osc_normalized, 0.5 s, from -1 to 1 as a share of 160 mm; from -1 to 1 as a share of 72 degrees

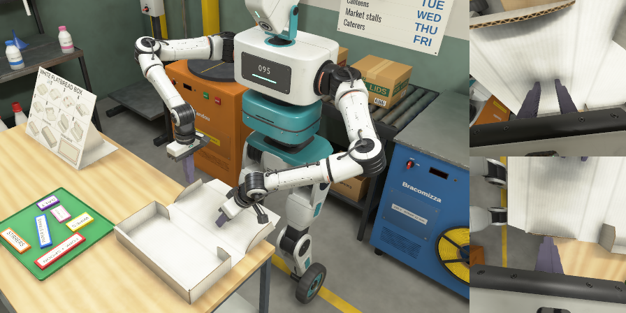R 417 -107 883, 0 0 -100, 100 -4 0, 0. L 452 88 839, -1 -51 -86, 100 -2 0, 34. Base. Camera 1120 746 1784, -60 -54 -59, -66 75 -2

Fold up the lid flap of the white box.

[-0.437, 0.139, 0.108, 0.026, -0.074, -0.432, 0.22, 0.000, 0.000, 0.000, 0.000, 0.000, 0.000, 0.45, 0.000, 0.000, 0.000]
